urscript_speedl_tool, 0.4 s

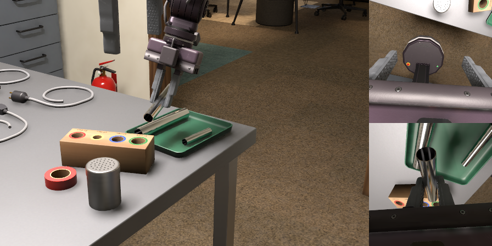R -49 387 1036, -28 93 -22, 92 20 -33, 21. L -69 170 714, 0 100 0, 41 0 91, 110. Camera 482, 0 39 92, 100 0 0

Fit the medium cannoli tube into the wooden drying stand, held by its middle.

speedl(in_tool([-0.139, -0.133, -0.017, 0.21, 0.68, -1.34]), a=5) # right
rq_move(255) # right
speedl(in_tool([0.000, 0.000, 0.000, 0.00, 0.00, 0.00]), a=5) # left
rq_move(0) # left
